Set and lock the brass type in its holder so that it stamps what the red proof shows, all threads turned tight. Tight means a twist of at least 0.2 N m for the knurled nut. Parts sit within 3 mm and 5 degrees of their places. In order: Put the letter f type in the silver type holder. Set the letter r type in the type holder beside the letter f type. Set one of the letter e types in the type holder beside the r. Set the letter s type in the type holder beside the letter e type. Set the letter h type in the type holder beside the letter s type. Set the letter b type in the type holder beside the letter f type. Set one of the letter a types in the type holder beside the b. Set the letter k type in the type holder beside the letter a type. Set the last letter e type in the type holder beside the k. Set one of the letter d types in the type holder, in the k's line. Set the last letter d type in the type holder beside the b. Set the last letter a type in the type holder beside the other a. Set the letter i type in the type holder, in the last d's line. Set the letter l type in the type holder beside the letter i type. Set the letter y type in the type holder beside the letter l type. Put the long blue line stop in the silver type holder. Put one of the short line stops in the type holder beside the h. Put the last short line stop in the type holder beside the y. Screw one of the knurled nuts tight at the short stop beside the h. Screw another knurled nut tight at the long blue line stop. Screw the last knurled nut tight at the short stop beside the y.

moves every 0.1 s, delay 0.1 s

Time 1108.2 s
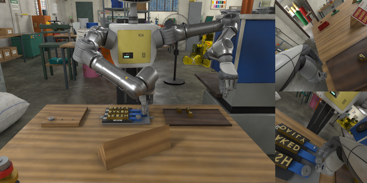C520 R508608482500600502495498600032t515527634i525575635m506575635r489543568e442537494 L604586487499600500493500600014t515471634i516427636m507453580r489457571e641508589

R499498501500461501500r500500503
R499498502499475501500
hold
R499499501500497500500
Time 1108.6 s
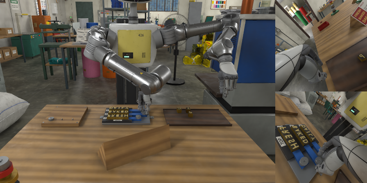C520 R508608482499600502459498591031t515527634i526574636m506574635r489543571e451535495 L604586487499600500493500600014t515471634i516427636m507453580r489457571e641508589

hold
hold
R499502501t500502500i500498500m500498500
R499504501t501506500i500495500m500495500
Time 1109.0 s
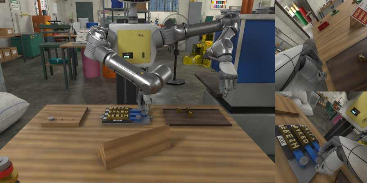C520 R508609482499600502458498591030t515528634i526573636m506573635r489543571e451535495 L604586487500600500493500600014t515471634i516427636m507453580r489457571e641508589

R499503501i500495500m500495500
Rt501505500i500494500m500495500
R498500501t501505500i500499500m500499500
R498500501500501500500t501507498i499495498m500496498
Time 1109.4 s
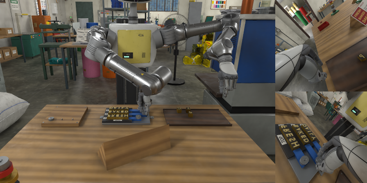C520 R508609482499600502458498591021t516533635i526570636m506569636r489543571e452536495 L604586487500600500493500600014t515471634i516427636m507453580r489457571e641508589

R499500501500505500500t502523492i498488496m500489495r500500498
R499500501500509500500t504536483i497481493m500482492r500500497
R498499501500514500500t505539480i497479492m499481491r500500497
R498499501500517500500t505539481i496478492m499481491r500500497
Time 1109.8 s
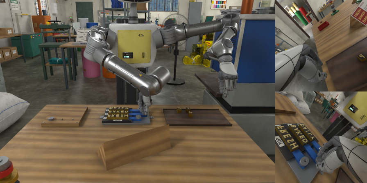C520 R508610482499600502470497595016t516535634i526568635m507568635r489543568e449537495 L604586487499600500493500600014t515471634i516427636m507453580r489457571e641508589

R498499501500517500500t505539481i496479492r500500497
R498499501500518500500t505538481r500500497
R498499501499518499500t505539481r500501497
R498499501500518499500t505539481i496481493r500501497
